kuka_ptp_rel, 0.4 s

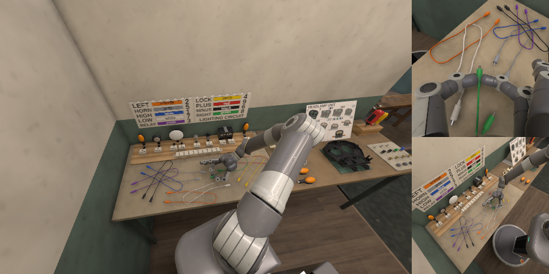R joints 67 65 31 102 -9 68 -83, 446 -122 51, -2 80 -60, 97 16 19, 4, tips 0 -16 159, 30 103 173, 0 11 162, -30 103 172. Torso joints 869. Base. Camera 14 123 891, 64 -29 -71, -41 -91 0

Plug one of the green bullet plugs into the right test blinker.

PTP_REL {A1 0.05, A2 -0.39, A3 0.14, A4 0.22, A5 0.08, A6 0.14, A7 0.07}
GRIP(0.0)
SET_index({index_x 0.0, index_y -3.9, index_z 1.1})
SET_ring({ring_x 0.0, ring_y -4.0, ring_z 1.9})
